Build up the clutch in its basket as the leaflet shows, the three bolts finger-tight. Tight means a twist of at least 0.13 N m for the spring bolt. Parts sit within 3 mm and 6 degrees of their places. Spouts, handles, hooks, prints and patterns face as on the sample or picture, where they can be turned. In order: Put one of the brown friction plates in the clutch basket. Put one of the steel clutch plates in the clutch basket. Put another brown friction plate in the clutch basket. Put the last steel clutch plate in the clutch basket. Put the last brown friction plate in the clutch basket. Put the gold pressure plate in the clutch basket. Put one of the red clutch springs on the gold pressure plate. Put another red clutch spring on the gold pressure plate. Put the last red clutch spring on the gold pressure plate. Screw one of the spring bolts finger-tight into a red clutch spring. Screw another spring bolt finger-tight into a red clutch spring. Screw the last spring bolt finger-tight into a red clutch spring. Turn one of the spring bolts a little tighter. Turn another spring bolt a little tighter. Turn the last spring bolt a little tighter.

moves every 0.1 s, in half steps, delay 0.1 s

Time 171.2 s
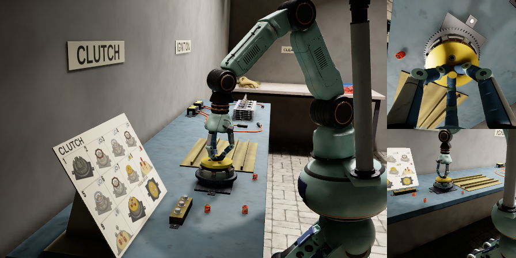C514 R525595550499600501403499523010t500489646i512507646m488507646e587480578

hold
R500508500
R500516500
R500518500
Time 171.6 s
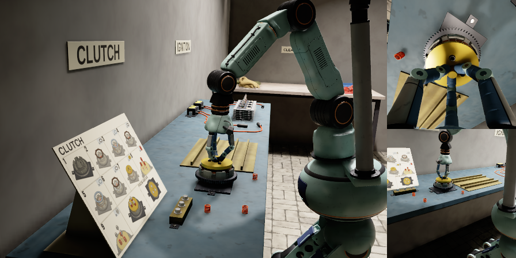C514 R525596550499600501403499523010t500489646i512507646m488507646e587480578

R502516500t500522486i467485474m532483473
R500510500
hold
R500500500
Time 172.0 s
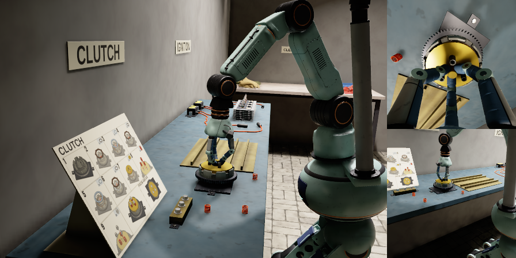C514 R525599550499600501403499523010t500489646i512507646m488507646e585481577

hold
Rt500517490i474488482m526487482
Rt500506497i490496495m510495495
Rt500499500i501500500m499500500
Rt500497500i503501500m498501500
R500502500t500495500i504502500m496502500
Rt500489500i508505500m492505500
Rm492504499
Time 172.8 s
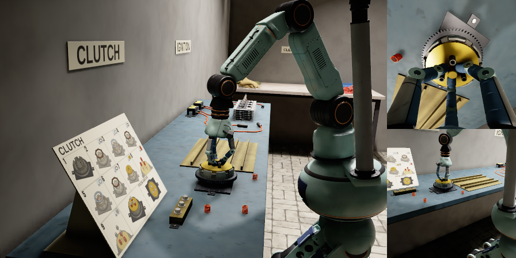C514 R525599550499600501403499523018t500484646i516509646m485509647e585481577

Ri504503500m495503500
Rt500498500m499501500
hold
R500496500i500499500
R500482500
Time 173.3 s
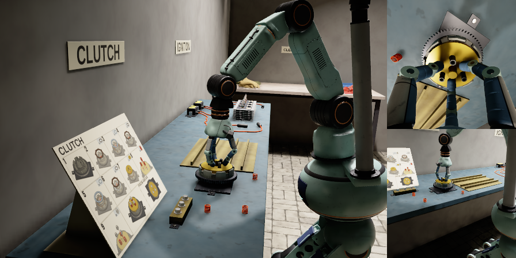C514 R525599550499600501403499523033t500476646i521513647m479513647e585481577

R504468501
R527464508500494500500
R556468517500488500500
R580482525500484500500
